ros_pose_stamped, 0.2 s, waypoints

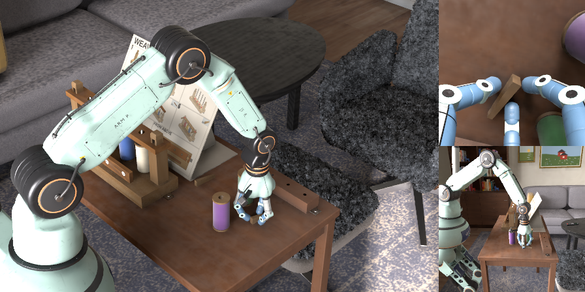R 490 -97 15, 0 0 -100, 14 99 0, 28, tips 0 -22 147, 19 10 147, -19 11 147. Base. Camera -518 -1058 1229, 55 60 -58, 74 -68 0
pose: {position: {x: 0.4904, y: -0.0965, z: 0.0149}, orientation: {x: 0.072, y: 0.997, z: -0.002, w: 0.002}}
gripper: {position: 0.0279}
thumb: {thumb_x: 0.0000, thumb_y: -0.0222, thumb_z: 0.1466}
index: {index_x: 0.0188, index_y: 0.0105, index_z: 0.1466}
middle: {middle_x: -0.0191, middle_y: 0.0110, middle_z: 0.1465}
base: {forward: 0.0000, left: 0.0000, turn_left: 0.000}

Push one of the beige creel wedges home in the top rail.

pose: {position: {x: 0.4906, y: -0.0967, z: 0.0144}, orientation: {x: 0.072, y: 0.997, z: -0.002, w: 0.003}}
gripper: {position: 0.0188}
thumb: {thumb_x: 0.0000, thumb_y: -0.0172, thumb_z: 0.1466}
index: {index_x: 0.0147, index_y: 0.0084, index_z: 0.1466}
middle: {middle_x: -0.0151, middle_y: 0.0090, middle_z: 0.1465}
base: {forward: 0.0000, left: -0.0001, turn_left: 0.000}
